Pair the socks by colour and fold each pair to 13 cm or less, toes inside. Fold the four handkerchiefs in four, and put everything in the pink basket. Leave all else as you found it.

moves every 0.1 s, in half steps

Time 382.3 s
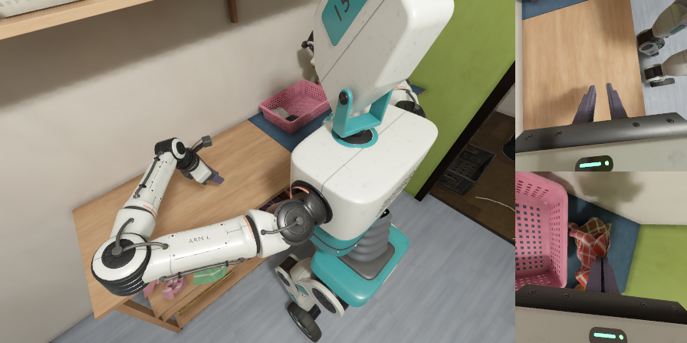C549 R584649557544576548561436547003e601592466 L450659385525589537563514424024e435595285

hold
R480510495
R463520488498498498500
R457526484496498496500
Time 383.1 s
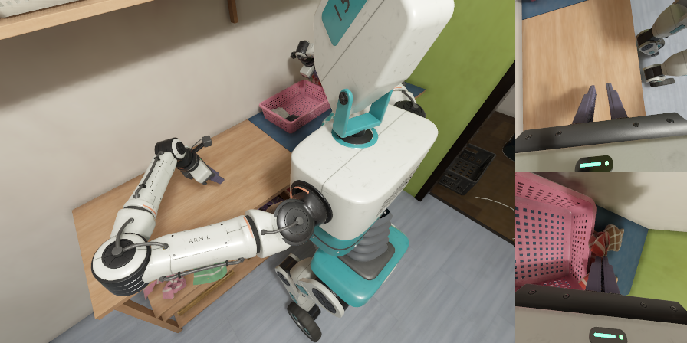C549 R572657552545576547558435549003e592596466 L450659385525590537563514424024e435595285

R467532480496502500500
R467534480496502500500
R469536478496502500500
R469536478
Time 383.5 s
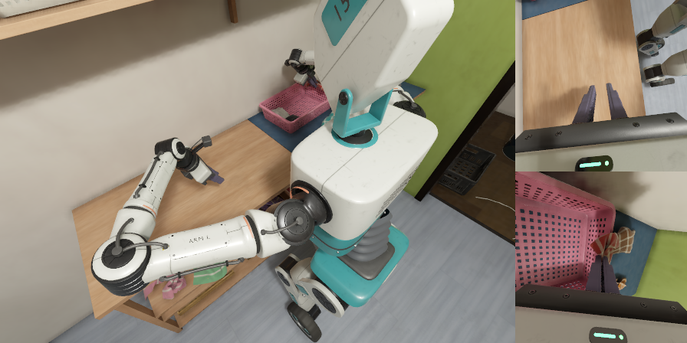C549 R564666547546577544559437550003e587599466 L450659385525590537563514424024e435595285

R469538478498502500500
R467540476
R467542474496502500500
R465546474
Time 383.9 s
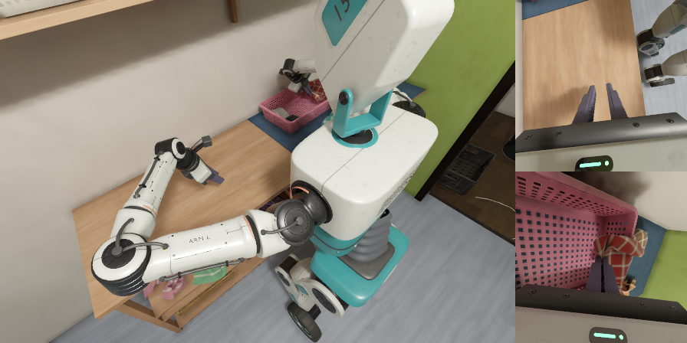C549 R556675541547578541559437550003e581603466 L450659385525590537563514424024e435595285

R467544476498500502500
R481528485498500502500
hold
hold
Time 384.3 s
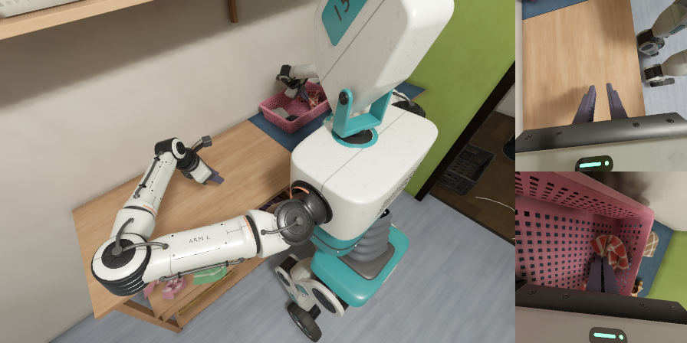C549 R553680539546579540560439551003e577606465 L450659385525589537563514424024e435595285

hold
hold
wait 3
R490504491
R481508485
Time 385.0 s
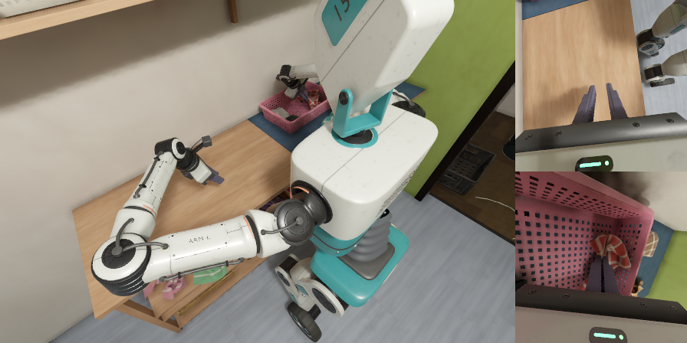C549 R552680538546579540560439551003e577606465 L450659385525589537563514424024e435595285

R477510483
R477508483
R477508483
R479508483
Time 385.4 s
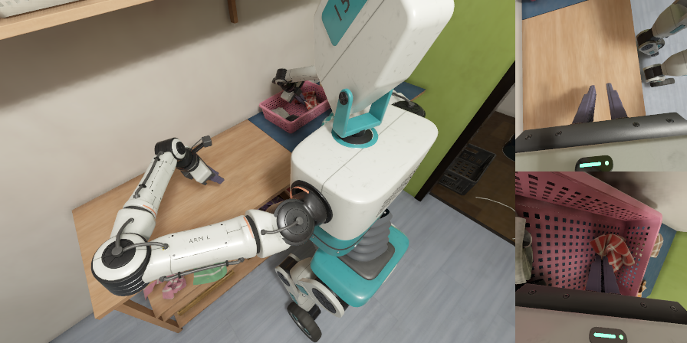C549 R547682534546579541560438551003e574607464 L450659385525589537563514424024e435595285

R479510483
R479510483
R479508483
R479506485498500502500
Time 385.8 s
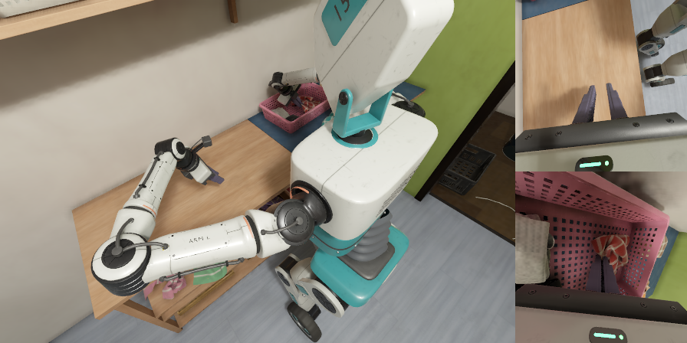C549 R543684530546579541560438551003e571608463 L450659385525589537563514424024e435595285

R479506485
R481506485
R488504491
R496502498
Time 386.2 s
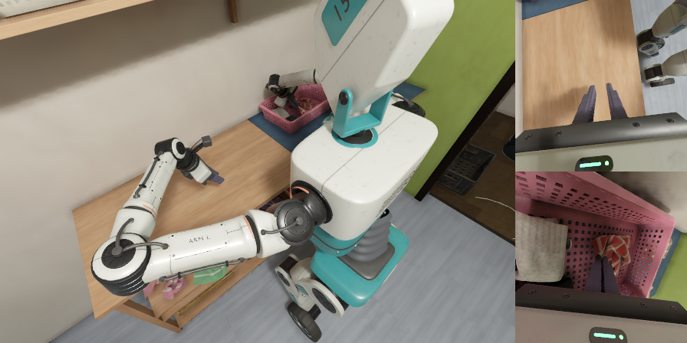C549 R539685528546579540560439552003e569609463 L450659385525589537563514424024e435595285

hold
hold
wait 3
R514464507496500508500
R525430515491500514500
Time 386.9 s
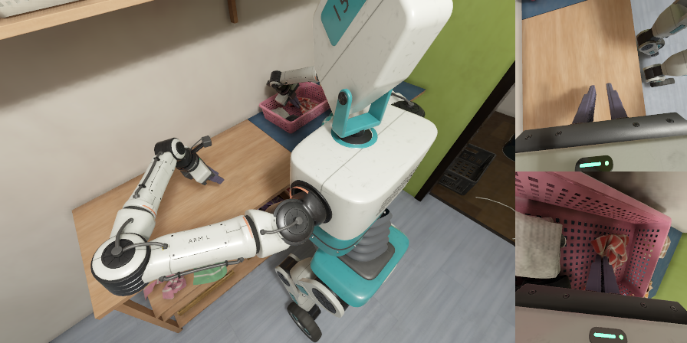C549 R540680529543582538563443553003e571607463 L450659385525589537563514424024e435595285

R529416516491498518500
R526420509491498516500
R520422503489500515500e548454503
R514424499489498515500
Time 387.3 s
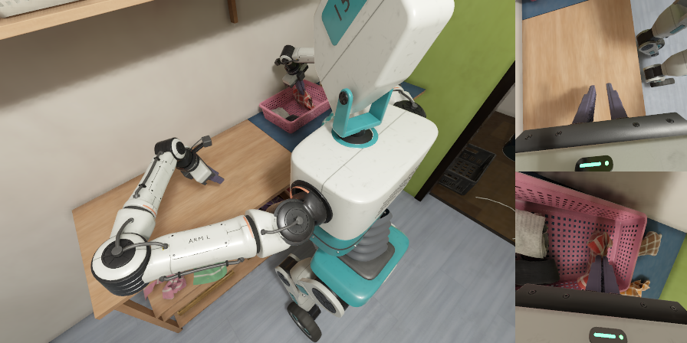C549 R545662531531589533569455557003e585596466 L450659385525589537563514424024e435594285

R508422492491496514500
R505420488491494512500
R501418482489490511500
R501420478489490511500
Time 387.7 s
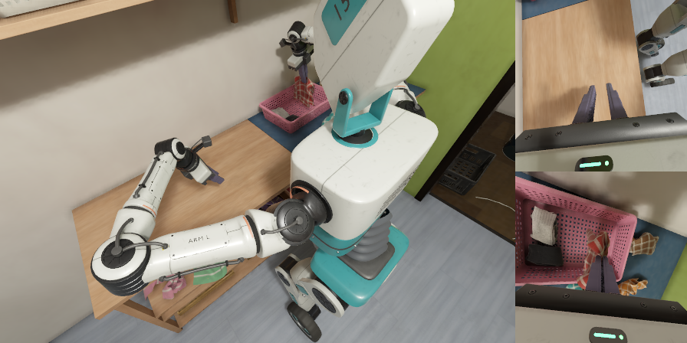C549 R546644527520594528568466565003e592588465 L450659385525589537563514424024e435594285

R499424474489492511500
R498430470487492511500
R496444468487490511500
R494458464489490511500
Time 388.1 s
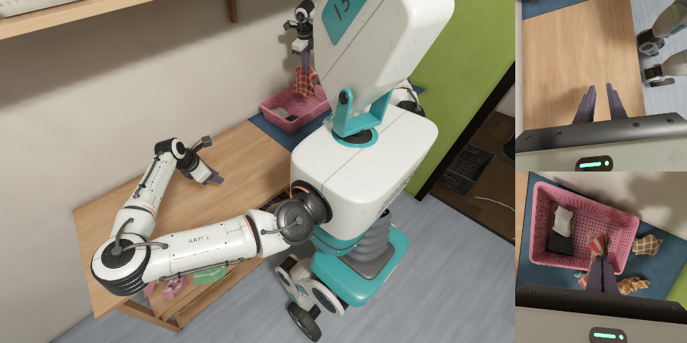C549 R546631522511597521567477571003e597583463 L450659385525589537563514424024e435594285

R492472458492482508500
R489482451492474504500
R479486439490470501500
R472488428490470499500
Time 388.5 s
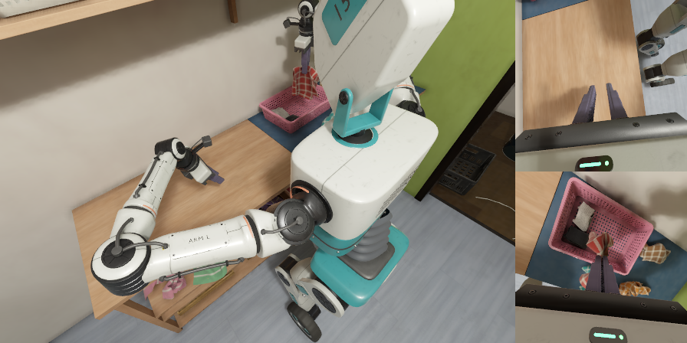C549 R542626508503599516551485585003e602582462 L450659385525589537563514424024e435594285

R466488420492472500500e506488494
R463490412492472500500e502486494
R461492408490470501500e496490496
R459494408490470501500
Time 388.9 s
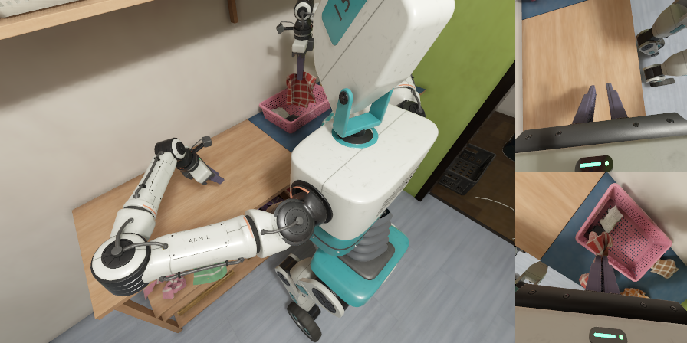C549 R534624489500599511531490594003e602579461 L450659385525590537563514424024e435594285

R457494410490470501500
R457494412492470500500
R459496416492470500500
R462496422492470502500
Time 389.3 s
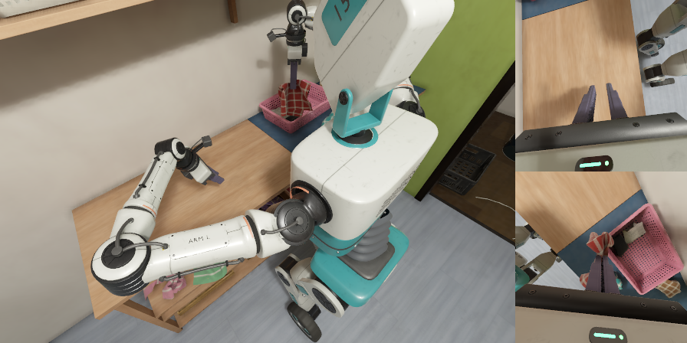C549 R524623470499600505508495600003e598578461 L450659385525589537563514424024e435594285

R466496428494470502500
R468498432496470500500
R467498436498470498500e466486492
R467498438498470498500e464484490
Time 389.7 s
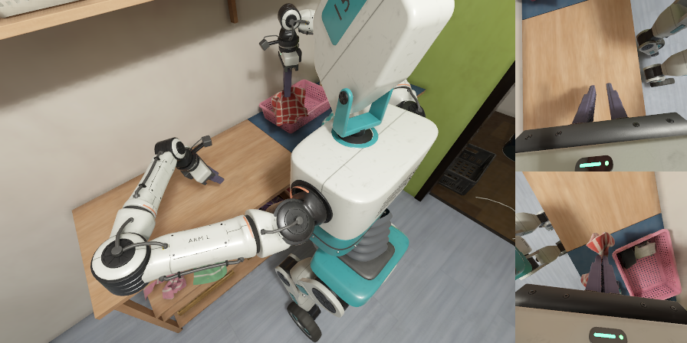C549 R517622455499600503485497599003e591576460 L450659385525590537563514424024e435594285

R467496440498470498500
R467498440498470500500
R469498442498470500500
R469498442498470500500
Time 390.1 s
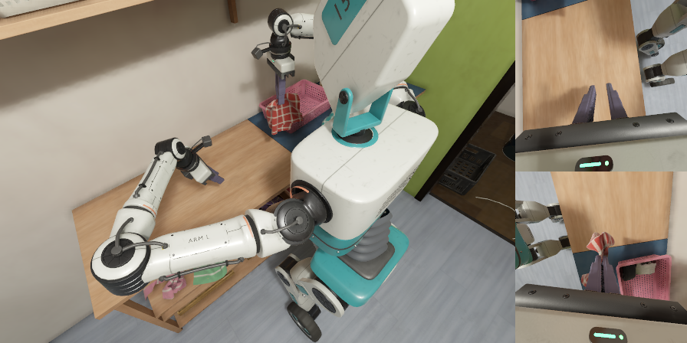C549 R510622442499600501463498593003e583574458 L450659385525590537563514424024e435594285

R469498444498470498500
R469500446498470498500
R471500450498470500500
R472500454498472500500
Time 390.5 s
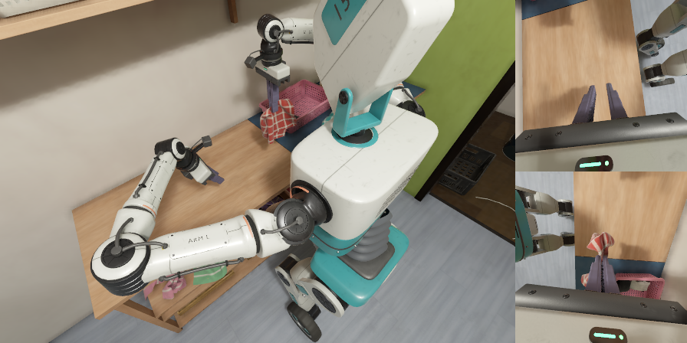C549 R503622431500600500443500582003e573573454 L450659385525590537563514424024e435594285

R484500471500482500500
hold
hold
hold
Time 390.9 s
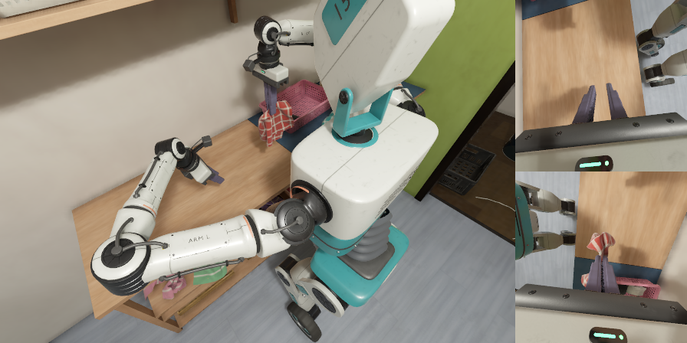C549 R502622428500600500439500579003e570573453 L450659385525590537563514424024e435594285

hold
hold
hold
hold
